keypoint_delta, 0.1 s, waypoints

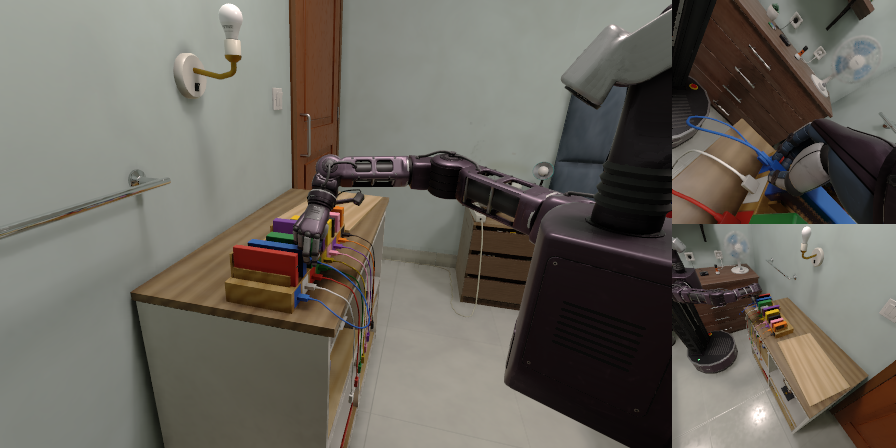R -42 337 694, -11 99 -1, -27 -4 -96, 8, tips 14 27 105, 21 49 105, 6 47 105, -9 36 47, -18 36 43. Base. Camera 1214, 1 34 94, 100 -3 0

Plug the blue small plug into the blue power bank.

R500502504495500491500501506t499518494i498493497m499492496r501499501l501500500 B500500500
